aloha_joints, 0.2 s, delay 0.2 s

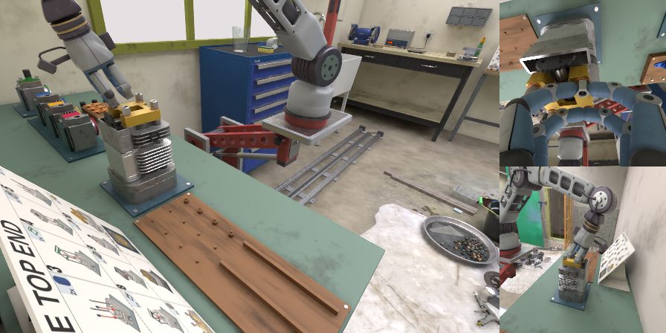R joints 105 47 62 -3 92 83, 114 -590 237, 5 36 -93, -99 14 0, 12, tips 19 -14 131, 18 14 130, -18 6 129, -18 -5 130. Torso joints 395. Camera 717 -839 445, -53 66 -53, 75 66 7
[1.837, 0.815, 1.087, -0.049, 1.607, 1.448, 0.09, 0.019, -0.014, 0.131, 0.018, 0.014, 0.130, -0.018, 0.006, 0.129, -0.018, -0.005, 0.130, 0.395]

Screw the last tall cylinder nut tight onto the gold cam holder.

[1.836, 0.821, 1.080, -0.052, 1.620, 1.448, 0.16, 0.019, -0.020, 0.130, 0.018, 0.021, 0.130, -0.018, 0.012, 0.129, -0.018, -0.010, 0.130, 0.395]
